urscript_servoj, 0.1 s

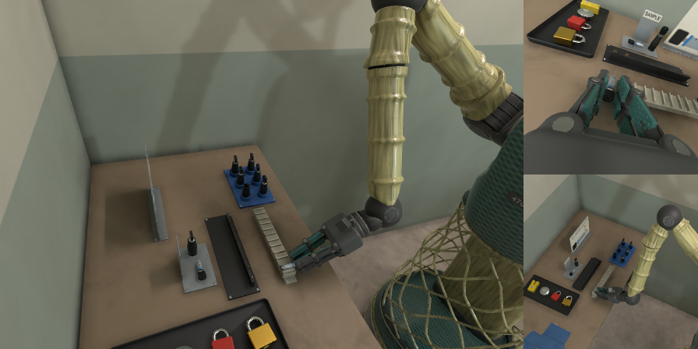R joints 129 14 24 127 25 62 149, 752 -130 45, 86 -8 -50, -9 -100 0, 19. Torso joints 542. Base. Camera 1095 246 676, -38 -69 -61, -90 43 9
servoj([2.2547, 0.2407, 0.4138, 2.2190, 0.4327, 1.0845, 2.5980])
rq_move(211)
set_torso([0.542])
set_base([0.000, 0.000, 0.0000])

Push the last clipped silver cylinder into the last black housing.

servoj([2.2583, 0.2421, 0.4138, 2.2200, 0.4343, 1.0824, 2.5962])
rq_move(254)
set_base([0.000, 0.000, 0.0004])
